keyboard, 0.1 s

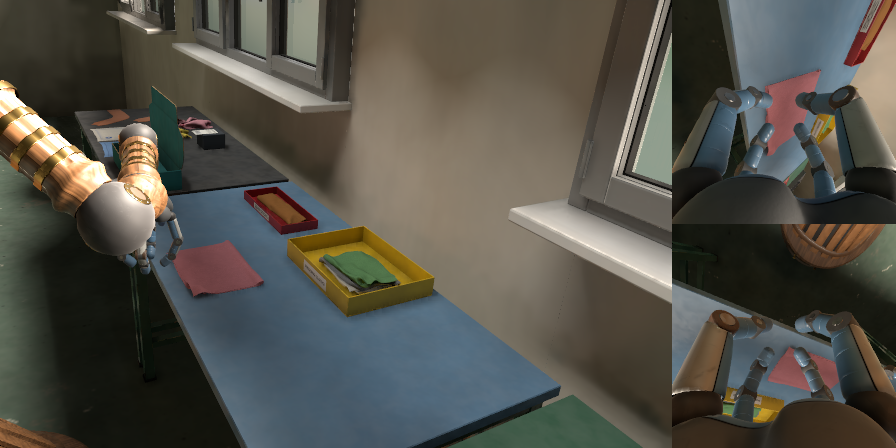R -404 628 1170, 0 100 0, -15 0 99, 52, tips 0 -36 179, 36 0 179, 0 36 179, -36 0 179. L -509 709 1531, 66 72 21, 8 -35 93, 53, tips 0 36 179, 36 0 179, 0 -36 179, -36 0 179. Base. Camera 808, 2 40 92, 100 -6 0

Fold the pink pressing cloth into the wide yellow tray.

R> a1 r1 s1 L> a1 r1 s1 x1 B 5 0 0.0
